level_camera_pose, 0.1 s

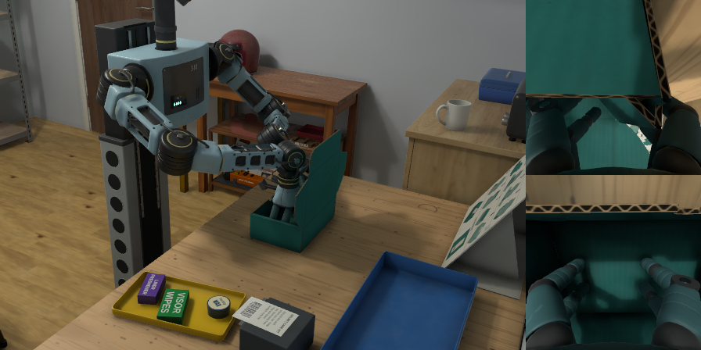R 88 781 1350, 0 100 0, 48 0 87, 69, tips 19 -43 131, 19 42 131, -19 44 131, -19 -43 131. L 177 738 1462, 62 70 -35, 49 0 87, 60, tips 18 42 131, 19 -34 131, -19 -25 131, -19 29 131. Base. Camera 798, 1 42 91, 100 -3 0
R522695587500600500548500587069t500500500i500500500m500500500r500500500 L544685616562570465549500587060t500500500i500500500m500500500r500500500 B500500500

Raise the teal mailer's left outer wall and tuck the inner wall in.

R522697587500600500549500587066t501501500i500498501m500503500 L545687616563570465549500587061i500499500m500505500r500501500
